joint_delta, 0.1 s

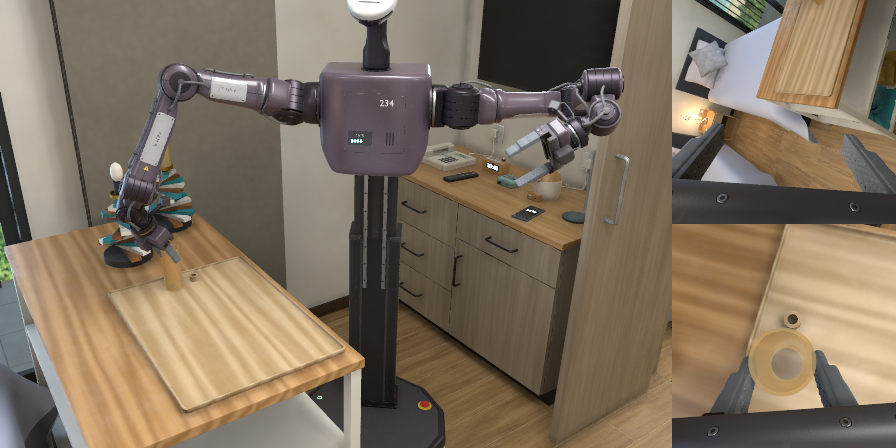R joints -51 120 -22 85 -38 45 129, 199 -568 111, -43 25 -87, 51 86 0, 51. L joints 92 100 -69 107 -77 60 158, 387 332 473, 20 -84 -50, -55 33 -77, 110. Torso joints 866. Base. Camera 1786 101 951, -91 -11 -41, -12 99 0

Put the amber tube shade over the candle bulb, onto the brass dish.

R539508473515490504494497 L500500500500500500499500 B500500500
